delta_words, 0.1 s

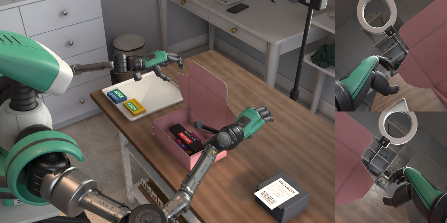R 256 833 1013, 50 71 49, 51 -70 50, 55, tips 15 12 124, 21 82 126, 4 82 125, -12 82 122, -28 85 109. L -1 843 1364, 61 76 24, -70 65 -30, 55, tips 15 -12 125, 24 -82 126, 6 -81 125, -10 -40 66, -21 -39 59. Base. Camera 1042, -2 60 80, 100 3 0

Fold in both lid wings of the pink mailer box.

R right 5 down 3 away 38 tipaway 2 ccw 2 tipright 2 close 1t500500500i500500500m500499500r500500500l500500500 L right 41 up 7 away 22 tipaway 3 cw 3 tipright 6 open 1t500500500i500500500r500500499l500500500 B500500500
